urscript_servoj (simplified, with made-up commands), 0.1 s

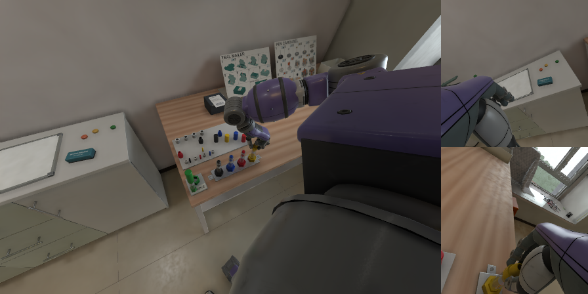R joints 80 78 -92 111 66 -102 169, 287 -448 100, 0 0 -100, -66 -75 0, 15, tips 14 32 124, 23 62 126, 5 62 125, -10 43 56. L joints 96 60 -39 117 73 -106 44, 447 265 445, 0 0 -100, -100 0 0, 96, tips 15 12 123, 21 -106 124, 4 -106 125, -13 -107 122. Torso joints 497. Base. Head -45 50. Camera 103 -54 578, 45 -45 -77, -71 -71 0
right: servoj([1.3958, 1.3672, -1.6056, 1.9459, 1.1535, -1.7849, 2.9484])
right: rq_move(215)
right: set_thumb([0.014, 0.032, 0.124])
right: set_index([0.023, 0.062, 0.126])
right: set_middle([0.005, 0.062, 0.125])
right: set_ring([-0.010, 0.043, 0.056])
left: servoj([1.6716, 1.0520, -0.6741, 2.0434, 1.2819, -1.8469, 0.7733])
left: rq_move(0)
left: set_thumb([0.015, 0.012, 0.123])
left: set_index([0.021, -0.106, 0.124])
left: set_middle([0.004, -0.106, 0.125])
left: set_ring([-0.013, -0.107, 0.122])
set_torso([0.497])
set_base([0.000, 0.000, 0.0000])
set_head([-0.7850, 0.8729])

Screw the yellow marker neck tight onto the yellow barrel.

right: servoj([1.3957, 1.3687, -1.6055, 1.9477, 1.1500, -1.7838, 2.9290])
right: rq_move(255)
right: set_thumb([0.018, 0.054, 0.116])
right: set_index([0.021, 0.049, 0.121])
right: set_middle([0.005, 0.052, 0.120])
set_base([0.000, 0.000, 0.0001])
